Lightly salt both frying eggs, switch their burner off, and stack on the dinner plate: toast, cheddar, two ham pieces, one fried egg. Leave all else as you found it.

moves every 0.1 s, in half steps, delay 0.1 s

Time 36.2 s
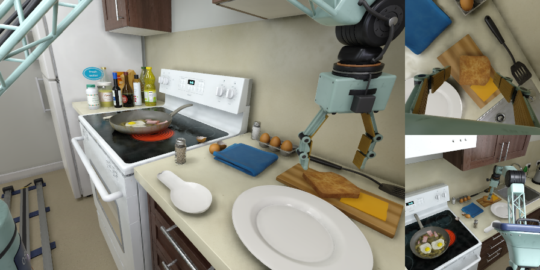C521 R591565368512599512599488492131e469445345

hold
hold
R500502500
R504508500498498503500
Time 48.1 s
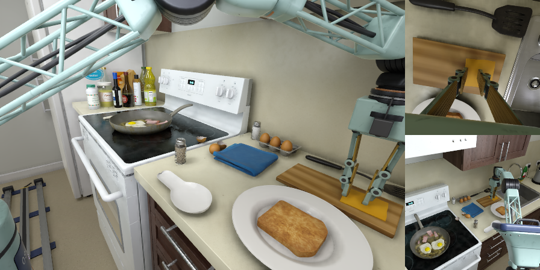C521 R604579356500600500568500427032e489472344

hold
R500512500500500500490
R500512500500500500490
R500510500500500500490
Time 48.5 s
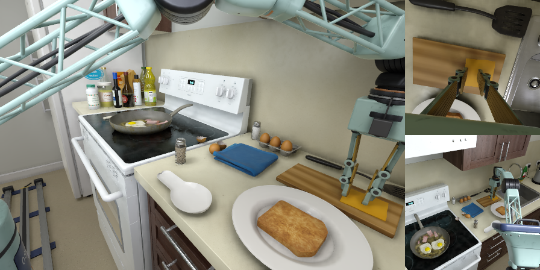C521 R604579356500600500568500427030e489472344

R499510502500500500490
R499510502500500500490
R500510500499500502490
R500508500499500502495
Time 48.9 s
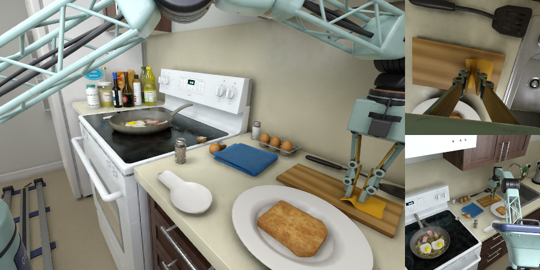C521 R604579356501600500568500427013e489471344

hold
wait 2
R500502500
R498492499
R493474496501500498500
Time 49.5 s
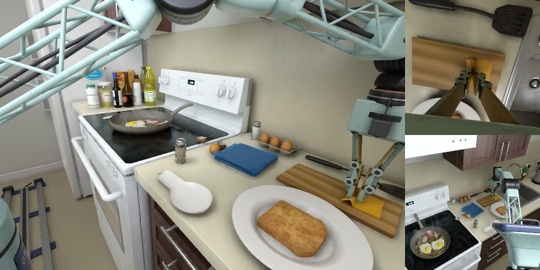C521 R604579356500600500568500427007e489472345

R484452492
R472438488505500496500
R464436483509500493500
R461442479507500492500
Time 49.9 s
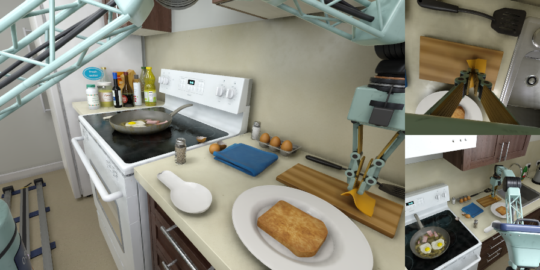C521 R601571354502600501568500427007e484464343

R470458484506500494500
R484478492504500498500
R493492496
hold
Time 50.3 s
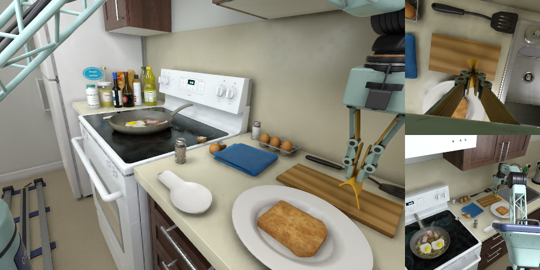C521 R594561351507600506568499427007e473450339

hold
hold
hold
hold
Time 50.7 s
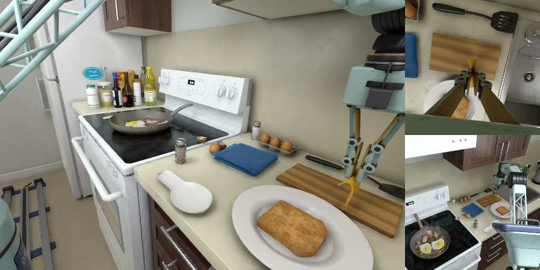C521 R594561351507600506568500427007e473450339

hold
hold
hold
hold
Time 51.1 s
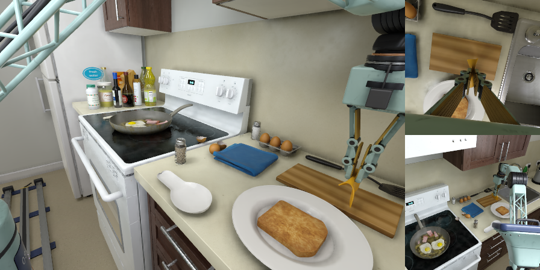C521 R594561351507600506568500427007e474450339

hold
hold
hold
hold
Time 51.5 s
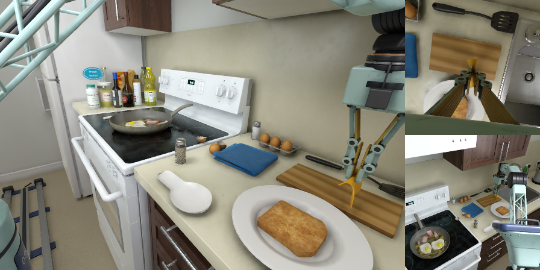C521 R594561351507600506568500427007e474450339

hold
hold
hold
hold
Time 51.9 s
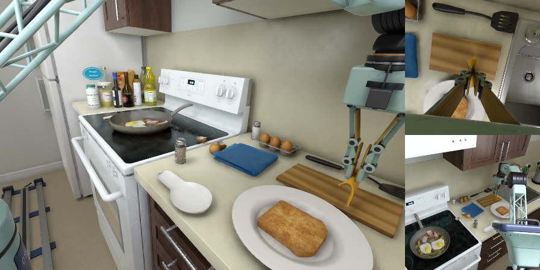C521 R594561351507600506568500427007e474450339

hold
hold
hold
R492498493
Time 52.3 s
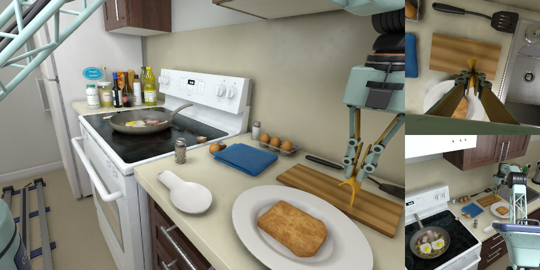C521 R594561351507600506568500427007e474450339

R482498487499500502500
R466496475
R455498466499502502500
R441496455498502503500
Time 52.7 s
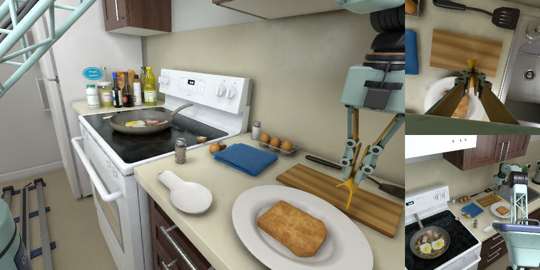C521 R590561348506600505568500427007e471447337

R435496449497502505500
R430496446496502507500
R429496448496502507500
R430496449496502507500
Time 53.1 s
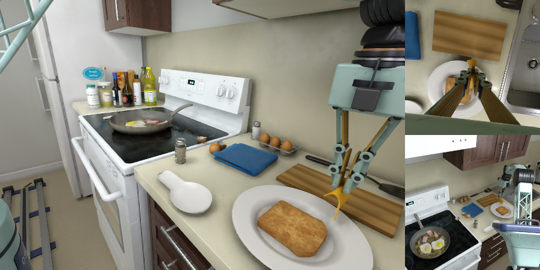C521 R576561337505600504567500426007e461437332

R432498450494502506500
R439506461
R449512472497500505500
R458522489
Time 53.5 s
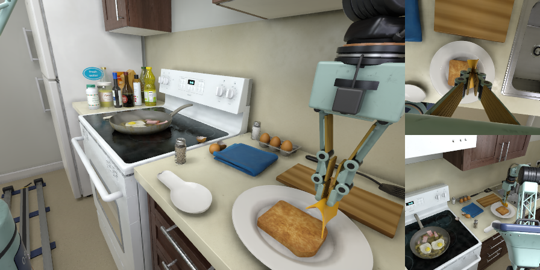C521 R562561327503600501566499425007e451429328

R466530505497500505500
R472534520
R475536527
R476532528
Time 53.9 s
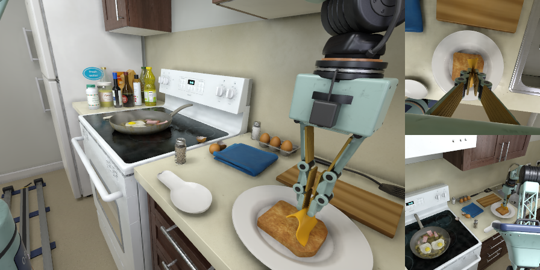C521 R554567327501600500566500425007e449427329

R481526524
R485518517
R492510509502500501540
R495506504502500501540
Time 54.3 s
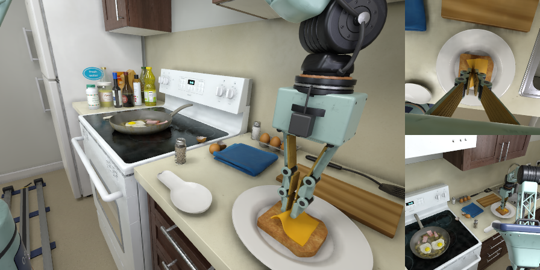C521 R549573332500600499566499425007e448427332

R499502502500500500540
R500500500500500500540
R500498500500500500537
hold
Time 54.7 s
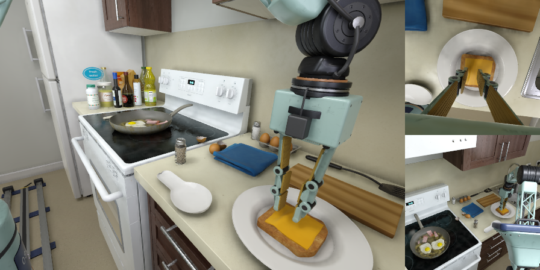C521 R549574333500600500566500425037e448427332

R500500500
hold
hold
hold
R498492503
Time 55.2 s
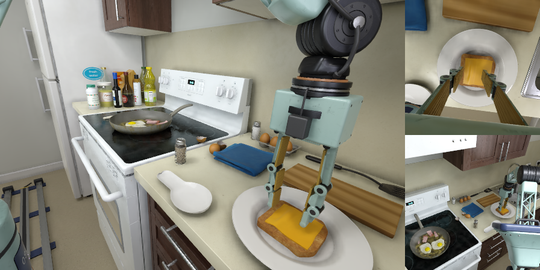C521 R549574333500600500566500425060e448427332

R495482509500502500500
R487470522
R478464536500504500500
R466456552500506500500
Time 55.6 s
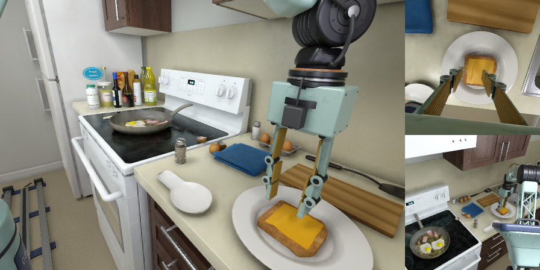C521 R547569336500600500565500424060e446425333

R458454566502508501514
R448452583501508503500
R441456595501510503500
R435462604501510503500
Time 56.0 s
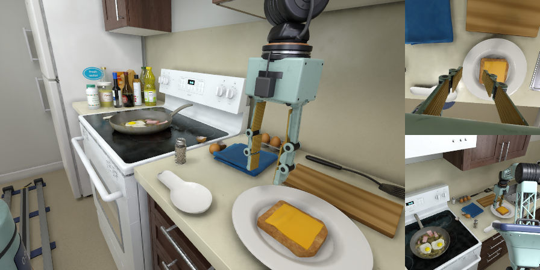C521 R537559352501600499560499420070e435418339

R433466607502510501500
R431476610503510502500
R430482609502512504500
R431488610502512504500
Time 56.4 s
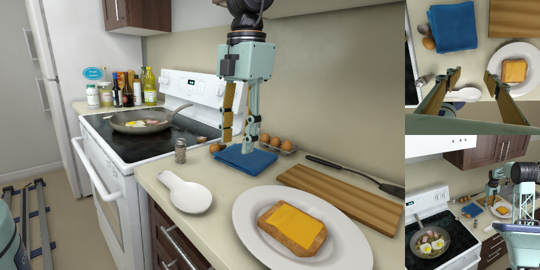C521 R522552375502600499553498415074e422411348

R432492613502512504500
R430494612505512503500
R430498612505510503500
R429498611504510505500
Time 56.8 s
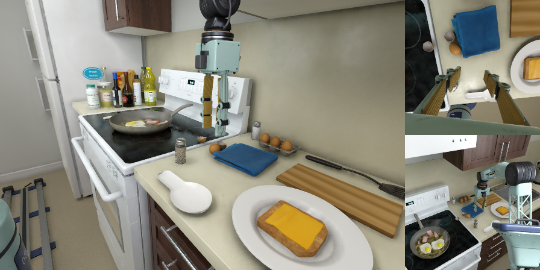C521 R506550399502600498545498411074e412408357

R429500614504512505500
R430502612505512503500
R429502614505512503500
R429500614505510503500
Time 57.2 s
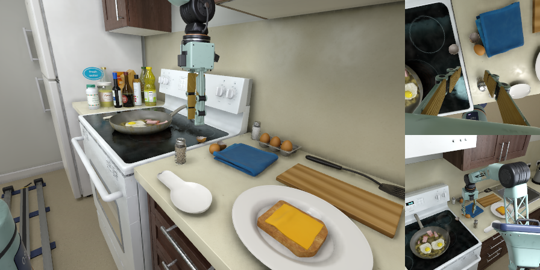C521 R491550424501600498537498407074e405408366

R431500615505510503500
R430502612503512502500
R430504612503512502500
R429504614505512503500
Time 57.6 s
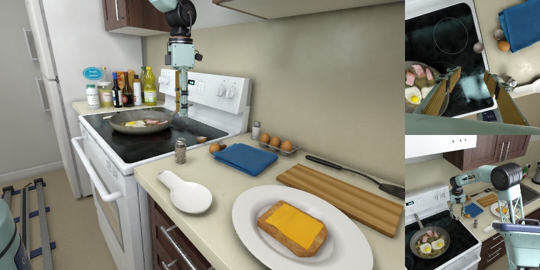C521 R475550448502600498528498404074e400408377

R430508612505512503500
R431518610504510505500
R433522611505510503500
R433532611505510503500
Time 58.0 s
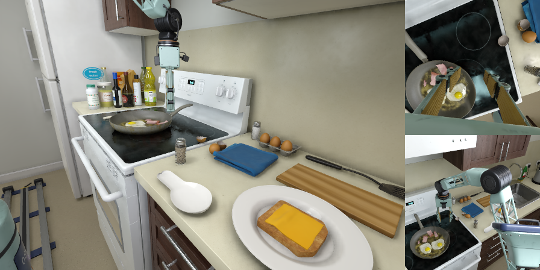C521 R460553472501600498520498402074e396412389

R432534609505510503500
R439540601503510502500
R445538588503510502500
R456532574506508501500
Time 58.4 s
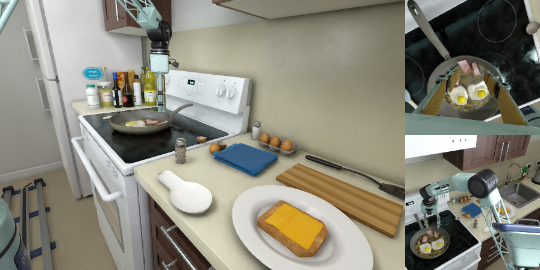C521 R446560495501600498512498401074e394418404

R465526558506506501500
R475518541
R485514528503502502500
R492506514
